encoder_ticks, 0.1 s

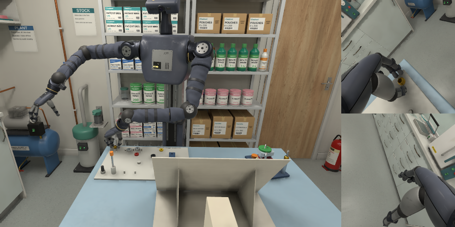R joints -4 86 -18 101 -131 43 -123, 475 -541 185, 0 0 -100, 91 -42 0, 96, tips 15 -12 123, 21 106 124, 4 106 125, -13 107 122, -28 104 102. L joints 31 -2 -68 75 44 -56 -27, 380 -184 28, 0 0 -100, -6 100 0, 27, tips 15 -26 125, 24 -67 125, 6 -67 125, -10 -40 66, -21 -39 59. Torso joints 920. Base. Camera 1217 436 615, -88 -30 -37, -33 94 1
2006,3031,1841,3194,561,2540,645,96,15,-12,123,21,106,124,4,106,125,-13,107,122,-28,104,102,2404,2030,1275,2904,2551,1415,1742,27,15,-26,125,24,-67,125,6,-67,125,-10,-40,66,-21,-39,59,920,0,0,2048

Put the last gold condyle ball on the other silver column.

2006,3031,1841,3194,560,2540,646,96,15,-12,123,21,106,124,4,106,125,-13,107,122,-28,104,102,2402,2029,1274,2897,2552,1422,1737,18,15,-31,125,24,-62,125,6,-62,125,-10,-40,66,-21,-39,59,920,0,0,2048
